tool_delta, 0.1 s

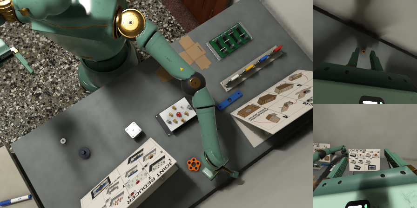R -417 722 229, 66 14 -74, -70 -22 -68, 110. L 268 1192 -37, 27 93 -27, -70 0 -72, 32. Base. Camera 1241, 0 98 22, 100 0 0

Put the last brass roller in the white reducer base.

R500500500500500500500 L499500503 B500500500
